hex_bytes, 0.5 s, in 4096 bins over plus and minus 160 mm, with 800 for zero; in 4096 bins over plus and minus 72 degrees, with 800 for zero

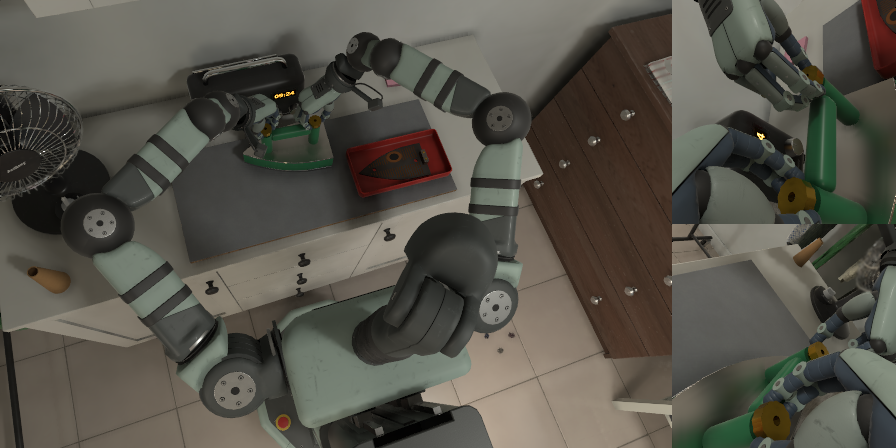R 38 872 538, 1 100 1, -93 1 -36, 20, tips 10 22 104, 21 55 105, 5 55 105, -8 34 52. L -68 871 510, 1 100 0, -56 0 -83, 20, tips 13 -23 104, 20 -55 106, 6 -55 105, -8 -34 52. Base. Camera 1016, 9 94 32, 100 -10 0

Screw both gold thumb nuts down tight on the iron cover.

80A7F0806807804E7CF1980F8048017F37FD80A7FC80F8038008007E38047F380C7F4806D53F0F8008008008008008008008008008008007EE800800800
